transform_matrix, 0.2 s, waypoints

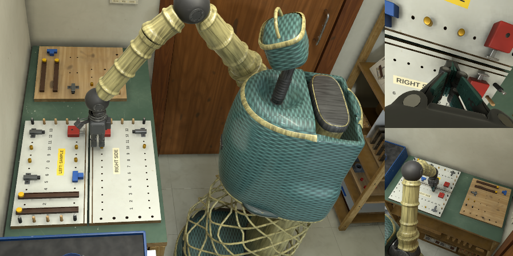R 670 -22 51, 0 0 -100, 14 -99 0, 0. Base. Camera 479 1203 1472, -9 -69 -72, -99 -1 14
matrix: 0.990 0.144 -0.003 0.670 0.144 -0.990 -0.001 -0.022 -0.003 0.001 -1.000 0.051; gripper: 0.000
base: 0.000 0.000 0.000

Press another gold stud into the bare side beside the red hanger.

matrix: 0.990 0.144 -0.003 0.670 0.144 -0.990 -0.002 -0.022 -0.003 0.002 -1.000 0.037
